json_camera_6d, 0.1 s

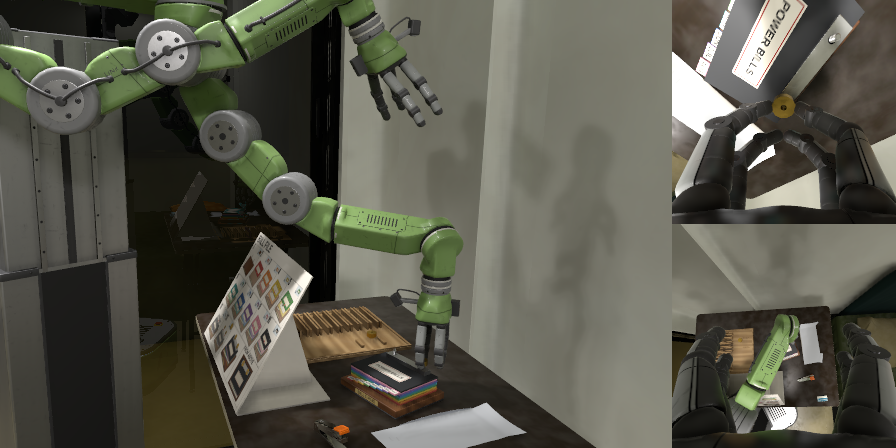R 133 -205 1037, 49 79 37, 31 24 -92, 126, tips 18 -74 147, 18 74 147, -18 74 147, -18 -74 147. L 196 280 1166, -2 98 19, 31 -18 93, 20, tips 18 17 146, 18 -19 147, -18 -8 144, -18 7 143. Base. Camera 578, 2 -98 -20
{"right": {"position": [0.133, -0.205, 1.037], "rotation": [0.813, -0.568, 0.126, 0.311, 0.241, -0.920], "gripper": 0.126, "thumb": [0.018, -0.074, 0.147], "index": [0.018, 0.074, 0.147], "middle": [-0.018, 0.074, 0.147], "ring": [-0.018, -0.074, 0.147]}, "left": {"position": [0.196, 0.280, 1.166], "rotation": [-0.950, -0.083, 0.301, 0.311, -0.178, 0.934], "gripper": 0.020, "thumb": [0.018, 0.017, 0.146], "index": [0.018, -0.019, 0.147], "middle": [-0.018, -0.008, 0.144], "ring": [-0.018, 0.007, 0.143]}, "base": [0.000, 0.000, 0.000]}

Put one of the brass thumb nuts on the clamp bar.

{"right": {"position": [0.133, -0.206, 1.038], "rotation": [0.814, -0.567, 0.127, 0.311, 0.241, -0.919], "gripper": 0.126, "thumb": [0.018, -0.074, 0.147], "index": [0.018, 0.074, 0.147], "middle": [-0.018, 0.074, 0.147], "ring": [-0.018, -0.074, 0.147]}, "left": {"position": [0.191, 0.282, 1.158], "rotation": [-0.667, -0.162, 0.727, 0.745, -0.112, 0.658], "gripper": 0.005, "thumb": [0.018, 0.011, 0.144], "index": [0.021, -0.010, 0.144], "middle": [-0.018, -0.010, 0.144], "ring": [-0.018, 0.009, 0.143]}, "base": [0.000, 0.000, 0.000]}
